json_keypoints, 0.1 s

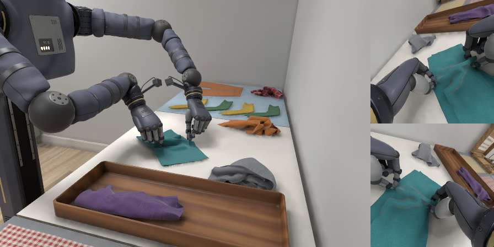R 477 25 27, 17 18 -97, 76 -65 1, 0, tips 16 39 122, 17 55 124, 6 45 63, -10 43 56, -22 42 51. L 562 116 28, -16 -18 -97, -72 69 -1, 0, tips 16 -42 122, 17 -52 123, 7 -45 63, -10 -43 56, -22 -41 51. Base. Camera 781 -744 401, -25 91 -34, 96 28 4
{"right": {"points": [457.4, 3.9, 143.9, 469.7, 31.7, 27.4, 484.8, 18.6, 27.6], "thumb": [15.9, 39.4, 122.4], "index": [16.9, 54.8, 123.8], "middle": [6.4, 45.1, 63.1], "ring": [-10.0, 43.4, 55.8], "little": [-22.2, 42.0, 51.2]}, "left": {"points": [581.1, 137.3, 144.4, 554.5, 122.6, 27.9, 569.0, 108.8, 28.1], "thumb": [16.1, -42.0, 122.3], "index": [16.9, -52.0, 123.1], "middle": [6.6, -44.8, 62.7], "ring": [-10.0, -42.6, 56.0], "little": [-21.8, -41.4, 50.8]}, "base": [0.0, 0.0, 0.000]}

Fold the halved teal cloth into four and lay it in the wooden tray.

{"right": {"points": [457.4, 3.9, 152.3, 469.7, 31.8, 35.8, 484.8, 18.7, 35.9], "thumb": [16.6, 50.9, 118.4], "index": [18.4, 44.2, 119.5], "middle": [6.4, 44.7, 63.5], "ring": [-10.2, 42.8, 56.3], "little": [-21.9, 41.9, 51.2]}, "left": {"points": [580.3, 136.5, 153.3, 553.6, 121.9, 36.8, 568.0, 108.0, 37.0], "thumb": [16.1, -47.0, 121.3], "index": [17.4, -48.5, 122.1], "middle": [6.6, -44.3, 68.6], "ring": [-10.1, -41.8, 61.0], "little": [-21.2, -40.4, 55.2]}, "base": [0.0, 0.0, 0.001]}
